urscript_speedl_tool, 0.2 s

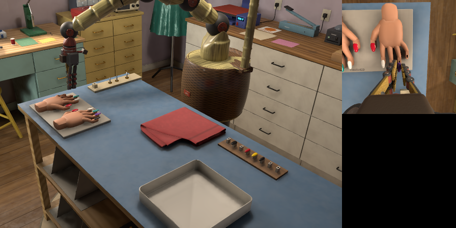R -484 769 1638, -8 100 -3, -67 -3 74, 13. Camera 1661, 2 49 87, 100 -3 0

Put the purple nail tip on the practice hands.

speedl(in_tool([-0.003, 0.012, 0.076, 0.14, -0.32, 0.02]), a=5)
rq_move(239)
